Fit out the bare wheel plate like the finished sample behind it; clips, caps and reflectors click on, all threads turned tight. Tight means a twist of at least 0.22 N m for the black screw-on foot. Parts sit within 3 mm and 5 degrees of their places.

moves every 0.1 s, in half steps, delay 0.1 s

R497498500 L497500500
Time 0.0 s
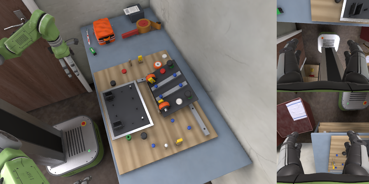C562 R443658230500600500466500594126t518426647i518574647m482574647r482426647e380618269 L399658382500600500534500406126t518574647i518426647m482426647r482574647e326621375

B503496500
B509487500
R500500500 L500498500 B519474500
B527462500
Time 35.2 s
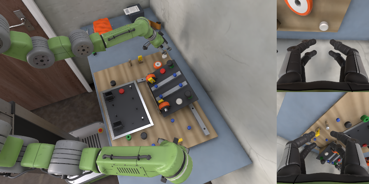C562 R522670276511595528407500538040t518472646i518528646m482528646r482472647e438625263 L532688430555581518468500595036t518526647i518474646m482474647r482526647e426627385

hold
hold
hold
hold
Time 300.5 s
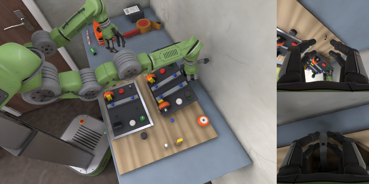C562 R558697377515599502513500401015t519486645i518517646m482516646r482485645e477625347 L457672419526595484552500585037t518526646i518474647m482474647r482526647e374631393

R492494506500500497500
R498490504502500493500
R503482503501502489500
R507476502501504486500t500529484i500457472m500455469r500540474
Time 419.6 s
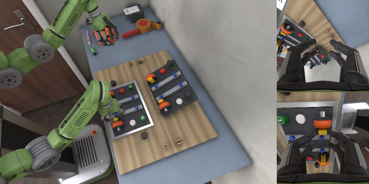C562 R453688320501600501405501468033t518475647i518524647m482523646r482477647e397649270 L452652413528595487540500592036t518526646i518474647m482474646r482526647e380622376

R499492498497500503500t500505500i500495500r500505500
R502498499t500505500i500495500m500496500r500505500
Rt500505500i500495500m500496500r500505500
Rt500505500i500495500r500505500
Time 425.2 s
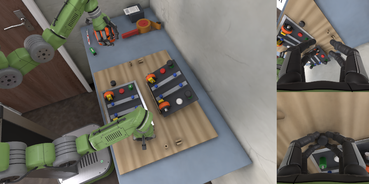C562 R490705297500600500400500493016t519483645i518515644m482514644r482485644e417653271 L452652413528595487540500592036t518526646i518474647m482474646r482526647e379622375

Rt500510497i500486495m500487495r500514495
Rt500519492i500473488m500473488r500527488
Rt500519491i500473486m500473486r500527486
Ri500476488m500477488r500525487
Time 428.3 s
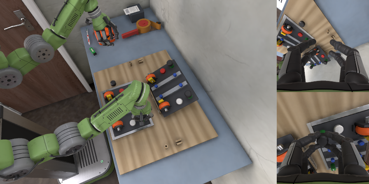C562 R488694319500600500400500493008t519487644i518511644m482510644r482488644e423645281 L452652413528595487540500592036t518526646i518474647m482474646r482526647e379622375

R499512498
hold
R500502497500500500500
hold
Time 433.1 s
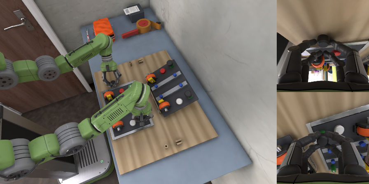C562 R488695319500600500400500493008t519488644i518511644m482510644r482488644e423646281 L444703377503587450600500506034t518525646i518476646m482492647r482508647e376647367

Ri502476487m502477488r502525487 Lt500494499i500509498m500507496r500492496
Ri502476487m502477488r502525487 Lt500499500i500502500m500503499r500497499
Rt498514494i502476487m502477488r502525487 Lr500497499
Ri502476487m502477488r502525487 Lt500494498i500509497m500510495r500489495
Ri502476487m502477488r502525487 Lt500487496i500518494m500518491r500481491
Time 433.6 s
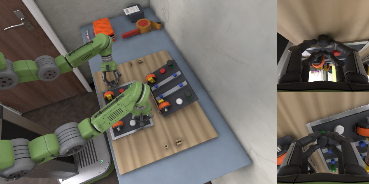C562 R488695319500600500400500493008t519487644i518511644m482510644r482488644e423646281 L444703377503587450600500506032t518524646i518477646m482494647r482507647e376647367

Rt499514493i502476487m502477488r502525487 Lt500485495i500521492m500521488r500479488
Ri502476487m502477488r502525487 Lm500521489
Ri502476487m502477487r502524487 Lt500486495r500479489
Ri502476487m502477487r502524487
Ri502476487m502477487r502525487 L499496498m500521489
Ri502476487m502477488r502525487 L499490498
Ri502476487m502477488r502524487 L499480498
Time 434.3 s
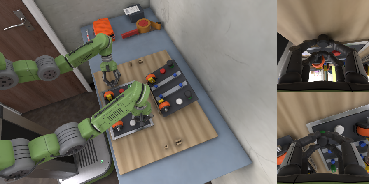C562 R488695319500600500400500493008t519487644i518511644m482510644r482488644e423646281 L444703377503587450600500506028t518523646i518478646m482495646r482505646e376646367

Ri502476487m502477488r502524487 L499468498
Ri502476487m502477487r502524487 L499462498
Ri502476487m502477487r502524487 L499472498
Ri502476487m502477488r502525487
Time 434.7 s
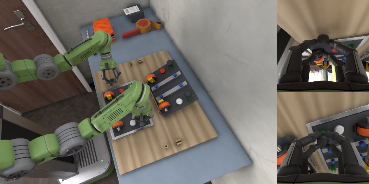C562 R488695319500600500400500493008t519487644i518511644m482510644r482488644e423646281 L444697377504587450600500507028t518523646i518478646m482495646r482505646e376644367

Ri502476487m502477488r502525487 L499496498
Ri502476487m502477488r502525487
Ri502476487m502477488r502524487 L505494496
Ri502476487m502477488r502524487 L531476484
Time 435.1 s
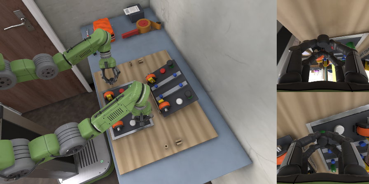C562 R488695319500600500400500493008t519487644i518511644m482510644r482488644e423646281 L444696377503587450600500506028t518523646i518478646m482495646r482505646e376643367

Ri502476487m502477488r502525487 L563458473
Ri502476487m502477488r502525487 L589458463
Ri502476487m502477488r502525487 L597472460
Ri502476487m502477488r502524487 L590488461
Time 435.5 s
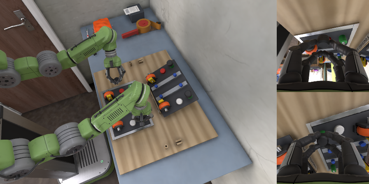C562 R488695319500600500400500493008t519487644i518511644m482510644r482488644e423646281 L455690372503587450600500506028t518523646i518478646m482495646r482505646e384639369

Ri502476487m502477488r502524487 L575500468499500498500
Ri502476487m502477488r502524487 L547510479
Ri502476487m502477488r502524487 L525516489
Ri502476487m502477488r502524487 L509514495
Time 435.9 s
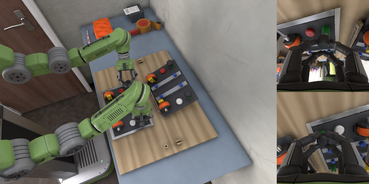C562 R489695319500600500400500493008t519487644i518511644m482511644r482488644e423646281 L471690366502586449600500506028t518523646i518478646m482495646r482505646e397637370

Ri502476487m502477488r502524487
Ri502476487m502477488r502524487
Ri502476487m502477488r502524487
Ri502476487m502477488r502524487
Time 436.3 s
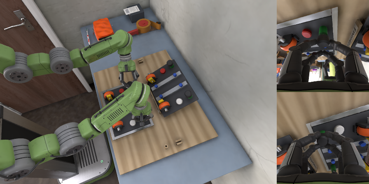C562 R488695319500600500400500493008t519487644i518511644m482510644r482488644e423646281 L472691365503586450600500506028t518523646i518478646m482495646r482505646e397638370

Ri502476487m502477488r502524487
Ri502476487m502477488r502524487
Ri502476487m502477488r502524487
Ri502476487m502477488r502524487
Ri502476487m502477488r502524487 L499502498
Ri502476487m502477488r502524487 L499504498
Rt499514494i502476487m502477488r502524487 L499508498
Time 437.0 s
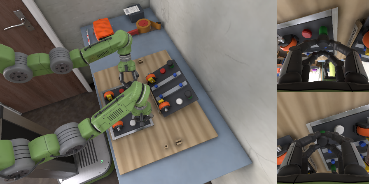C562 R488695319500600500400500493008t519487644i518511644m482510644r482488644e423646281 L472692365503586450600500506028t518523646i518478646m482495646r482505646e397638370

Ri502476487m502477487r502524487 L499508498
Ri502476487m502477487r502524487 L499506498
Ri502476487m502477487r502524487
Ri502476487m502477487r502524487
Ri502476487m502477487r502524487
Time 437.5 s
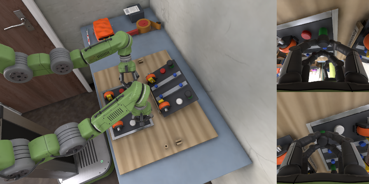C562 R488695319500600500400500493008t519487644i518511644m482510644r482488644e423646281 L472693366503586450600500506030t518523646i518478646m482494647r482506647e397638370

Ri502476487m502477487r502524487 Lt500489497i500515495m500516492r500484492
Ri502476487m502477487r502524487 Lt500496499i500505499m500506498r500494498
Ri502476487m502477487r502524487 Lt500501500i500499500m500499500r500501500
Ri502476487m502477487r502524487 Lt500501500i500499500m500499500r500501500
Ri502476487m502477487r502524487 Lt500502500i500499500m500499500r500501500
Ri502476487m502477487r502524487 Lt500502500i500498500m500498500r500502500
Ri502476487m502477487r502524487 Lt500506500i500494500m500493500r500507500
Ri502476487m502477487r502524487 Lt500510500i500490500m500483499r500516499
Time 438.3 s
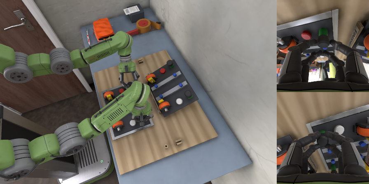C562 R488695319500600500400500493008t519487644i518511644m482510644r482488644e423646281 L472693366503586450600500506035t518526646i518476646m482492647r482508647e397638370

Ri502476487m502477487r502524487 Lt500507500i500493500m500480500r500520500
Ri502476487m502477487r502524487 Lt500502500i500497500
Ri502476487m502477487r502524487 Lt500498500i500502500
Ri502476487m502477487r502524487 Lt500496500
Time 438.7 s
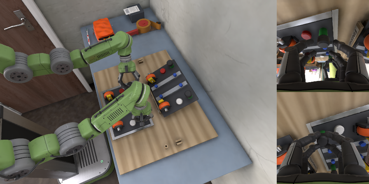C562 R488695319500600500400500493008t519487644i518511644m482510644r482488644e423646281 L472693365503586450600500506050t518533646i518468646m482472647r482527647e397638370

Ri502476487m502477487r502524487
Rt499514493i502476487m502477487r502524487
Ri502476487m502477487r502524487
Ri502476487m502477487r502524487 L499496498
Ri502476487m502477487r502524487 L499478498
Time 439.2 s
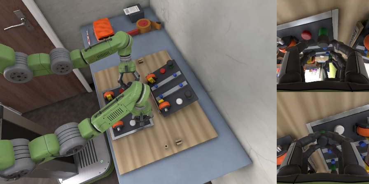C562 R489695319500600500400500493008t519487644i518511644m482510644r482488644e423646281 L472693365503586450600500506044t518530646i518470646m482471647r482529647e397638370

Ri502476487m502477487r502524487 L499460498503498500500t500498501i500502501m500503500r500497500
Ri502476486m502477487r502524487 L498452501518492503500t500496501i500504501m500505500r500495500
Ri502476486m502477487r502524487 L498456501532484507500t500495500i500505500m500505500r500495500
Ri502476487m502477487r502524487 L498470501542478509500t500498500i500502500m500501500r500499500
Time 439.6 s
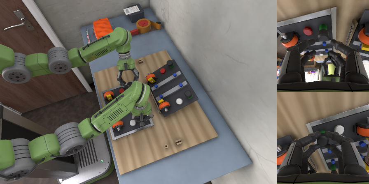C562 R488695319500600500400500493008t519487644i518511644m482510644r482488644e423646281 L472686366504590457600500510039t518527647i518473647m482474647r482526647e397636369

Ri502476487m502477487r502524487 L498488504547476510500t500495498i500507498m500507498r500493498
Ri502476487m502477487r502524487 L498504504550476510500t500497500i500503500m500502500r500498500
Ri502476487m502477487r502524487 L499512506547478510500t500495499i500507498m500507498r500493498
Ri502476487m502477487r502524487 L500520503532484507500t500500501i500499501m500499501r500502501
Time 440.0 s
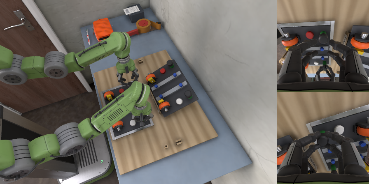C562 R488695319500600500400500493008t519487644i518511644m482510644r482488644e423646281 L472685368502599489596501527029t518523646i518478646m482478646r482522646e395635362

Ri502476487m502477487r502524487 L498524501517492504500m500498501r500502501
Ri502476487m502477487r502524487 L497518500r500503501
Ri502476487m502477487r502524487 Li500499500
Ri502476487m502477487r502524487
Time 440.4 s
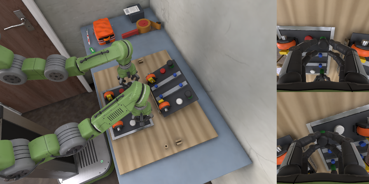C562 R488695319500600500400500493008t519487644i518511644m482510644r482488644e423646281 L472688369500600500595500532030t518523647i518477647m482477647r482523647e396637359

Ri502476487m502477487r502524487
Ri502476487m502477487r502524487
Ri502476487m502477487r502524487
Ri502476487m502477487r502524487
Ri502476487m502477487r502524487
Ri502476487m502477487r502524487 L499500498
Ri502476487m502477487r502524487 L499512498
Ri502476487m502477487r502524487 L500524497t500498500i500502500m500502500r500498500
Ri502476487m502477487r502524487 L500530497t500495498i500506498m500507498r500493498
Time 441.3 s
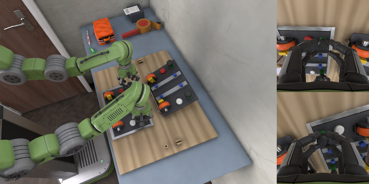C562 R488695319500600500400500493008t519487644i518511644m482510644r482488644e423646281 L472690369500600500595500532030t518523647i518477647m482477647r482523647e396637359

Ri502476487m502477487r502524487 L499526498t500499500i500502500m500501500r500499500
Ri502476487m502477487r502524487 L497516500
Ri502476487m502477487r502524487 Lm500498501r500502501
Ri502476487m502477487r502524487
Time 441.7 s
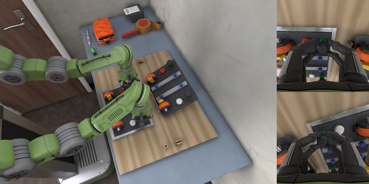C562 R488695319500600500400500493008t519487644i518511644m482510644r482488644e423646281 L472695369500600500595500532026t518521647i518479646m482479647r482521647e396640359

Ri502476487m502477487r502524487 Lt500497500i500502500m500503500r500498500
Ri502476487m502477487r502524487 Lt500495500i500505500m500505500r500495500
Ri502476487m502477487r502524487 Lt500495500m500505500r500495500
Ri502476487m502477487r502524487 Lt500495500i500505500m500505500r500495500
Ri502476487m502477487r502524487 Lt500495500i500505500m500505500r500495500
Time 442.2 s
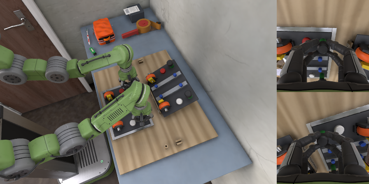C562 R489695319500600500400500493008t519487644i518511644m482510644r482488644e423646281 L472695369500600500595500532016t518516647i518484646m482484647r482517647e396640359

Ri502476487m502477487r502524487 Lt500499500i500505500m500505500r500499500
Ri502476487m502477487r502524487 Lt500498499i500501499m500502499r500498499
Ri502476487m502477487r502524487 Lt500490496i500512495m500513494r500486494
Ri502476487m502477487r502524487 Lt500481491i500523488m500524487r500474487
Ri502476487m502477487r502524487 Lt500477488i500530483m500531482r500468482
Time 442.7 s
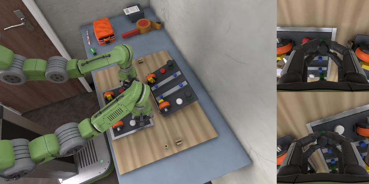C562 R489695319500600500400500493008t519487644i518511644m482510644r482488644e423646281 L472695369500600500595500532011t518514647i518487646m482486647r482515646e395640359

Ri502476487m502477487r502524487 Lm500530483r500470484
Ri502476487m502477487r502524487 Lm500529484
Ri502476487m502477487r502524487 Lt499482490r500471484
Ri502476487m502477487r502524487
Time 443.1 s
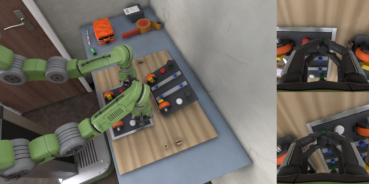C562 R489695319500600500400500493008t519487644i518511644m482510644r482488644e423646281 L472695369500600500595500532003t520509645i518489645m482489645r482512645e395640359

Ri502476487m502477487r502524487
Ri502476487m502477487r502524487
Ri502476487m502477487r502524487
R499500498500526500500i502476487m502477487r502524487 L499500498500522500500
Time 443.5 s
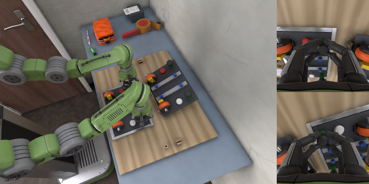C562 R489695319500600500400500493008t519487644i518511644m482510644r482488644e423646281 L472695369500600500595500532003t520508644i518489645m482489645r482513645e395640359

R499500498500572500500i502476487m502477487r502524487 L499502498500562500500
R499500498500606500500i502476487m502477487r502524487 L499502498500594500500t499486493i500524487m500525486r500474486
R500500497500618500500i502476487m502477487r502524487 L499502498500606500500t499497498i500511495m500512494r500487494
R500500497500622500500i502476487m502477487r502524487 L499500498502584499500t499509501i500495500m500496500r500503500
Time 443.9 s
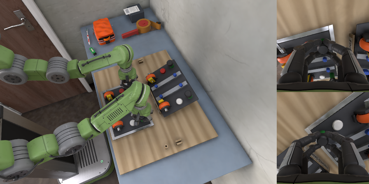C562 R489695319500600500410500543008t519487644i518511644m482510644r482488644e422644281 L472695369500600500599500486003t521508644i518489645m482489645r482513645e396642359

R500500497500622500500i502476487m502477487r502524487 L499500498502546499500t499513502i500489501m500490501r500509501
R500500497500622500500i502476487m502477487r502524487 Lt499513503i500488502m500489502r500509502
R500500497500622500500i502476487m502477487r502524487 Lt498509502i500490502m500490502r500508502
R499500496500622500500i502476487m502477487r502524487 Lt499502501i500497501m500497501r500503501
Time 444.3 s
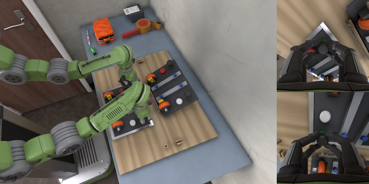C562 R489695319500600500474500597008t519487644i518511644m482510644r482488644e422640281 L472695369500600500591500458027t519521647i518479646m482479647r482521647e396643359

R497500497500620500500i502476487m502477487r502524487e503488500 Lt499499500r500500499
R497500497500620500500i502476487m502477487r502524487 L499500498i500502500
R497500497500620500500i502476487m502477487r502524487
R497500497500622500500i502476487m502477487r502524487 L499498498m500501499
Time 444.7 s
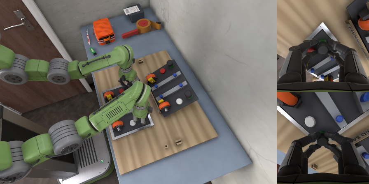C562 R489695319500600500555500583008t519487644i518511644m482510644r482488644e422637280 L472696369500600500591500458028t518522647i518478647m482478647r482522646e396643359

R497500497500622500500i502476487m502477487r502524487
R497500497500622500500i502476487m502477487r502524487
R497500497500622500500i502476487m502477487r502524487
R497500500500620500500i502476487m502477487r502524487
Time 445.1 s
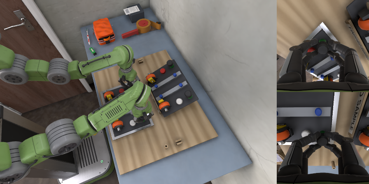C562 R489695319500600500597500524008t519487644i518511644m482510644r482488644e422634280 L472695369500600500591500458027t518522647i518479647m482479646r482522646e396643359

R497500500500620500500i502476487m502477487r502524487e501488502
R497500500499622498500i502476487m502477487r502524487
R497500500499622498500i502476487m502477487r502524487
R497500500500620500500t499507497i501487495m501488495r501513495
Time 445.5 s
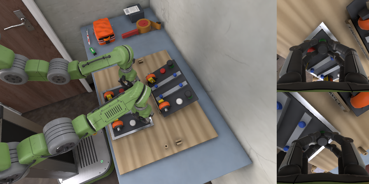C562 R489696319500600500575500434008t519487644i518511644m482510644r482488644e422629280 L472695369500600500591500458027t518522647i518479647m482479646r482522646e396643359

R499500498500620500500t500500501i500499500m500499500r500501500e504496502
R499500498500596500500t500499500i500501500m500501500r500499500
R498502501500552500500t500499500i500501500m500501500r500499500
Rt500498499i500502499m500501499r500499499
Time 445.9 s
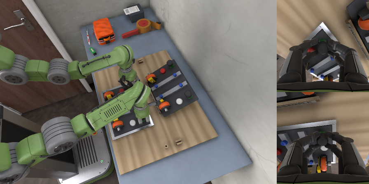C562 R489695319500600500512500401011t519485645i518513644m482512644r482486645e422628280 L472695369500600500591500458027t518522647i518479647m482479646r482522646e396643359

Ri500502500m500502500r500498500
Rt500498500r500498500
Rr500498500
R499498498500492500500i500501500m500501500 L497498500500492500500
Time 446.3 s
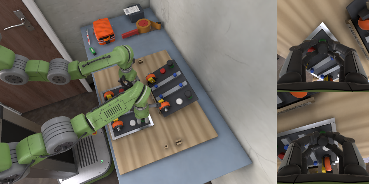C562 R489696319500600500509500400015t519483644i518515644m482514644r482485644e422628280 L472695369500600500591500458027t518522647i518479647m482479646r482522646e396643359

R499498498500452500500 L497498500500450500500
R499498498500408500500t500501500m500501500 L499498498500406500500
R498498501500384500500r500501500 L499498498500380500500
R498498501500378500500 L497498500500374500500
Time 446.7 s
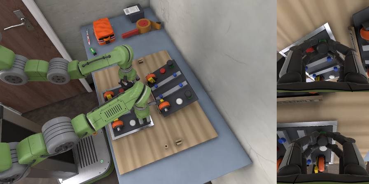C562 R489696319499600500549500413016t519484645i518516644m482515644r482483644e422630280 L472695369500600500600500500027t518522647i518479647m482479646r482522646e396641359

R499498498502378499500i500499500m500499500 L497498500500374500500
R499498498502378499500 L497498500500374500500
R499498498500378500500 L499498498500374500500
R497498500500378500500 L499498498500374500500
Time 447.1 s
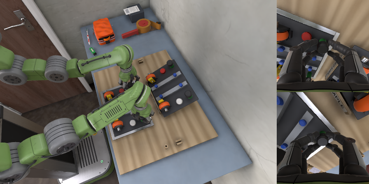C562 R489696319500600500595500469015t519484645i518515644m482515644r482484644e422632280 L472695369500600500571500570027t518522647i518479647m482479646r482522646e395638359

R497498500500378500500 L500498500500374500500
R497498500500378500500 L497498500500374500500
R499498498500378500500 L497498500502374499500
R499498498500380500500t499500500 L497498500502376499500
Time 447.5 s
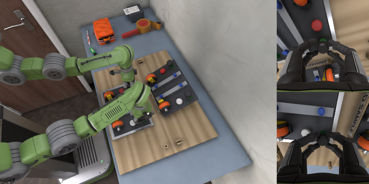C562 R489695319500600500585500552016t519484645i518516644m482514644r482484644e422635280 L472695369500600500491500600027t518522647i518479647m482479646r482522646e395634359

R497498500500380500500 L497498500500376500500
R497500500500378500500i500498499 L497498500500374500500
R499500498500378500500 L499498498500374500500
R499498498500378500500i500498499e504506502 L499498498499374498500e503490500
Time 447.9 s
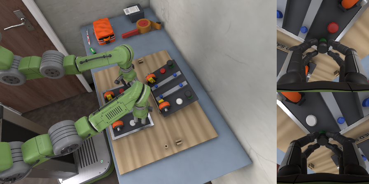C562 R489695319500600500517500599016t518484645i518516644m482514644r482484644e422639280 L472695369499600500417499556027t518522647i518479647m482479646r482522646e395630359

R499498498500378500500e504498502 L499498498499374498500e501502502
R497498500500378500500 L497498500500374500500
R497498500500378500500t501500500i500497499 L497498500500374500500
R499498498500378500500 L499498498502374499500
